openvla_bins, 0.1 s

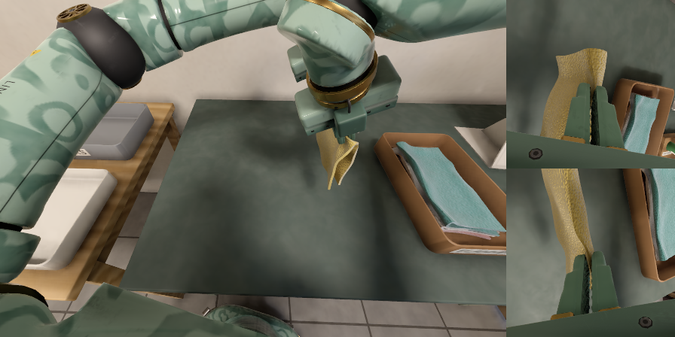R 162 -59 319, 46 33 82, 88 -26 -39, 5. L 171 -194 426, 46 27 85, 88 -27 -39, 4. Base. Head 14 52. Camera 1242, 0 -62 -78

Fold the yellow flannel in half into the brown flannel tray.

128 128 128 128 128 128 8 128 128 128 128 128 128 4 128 109 128 128 128
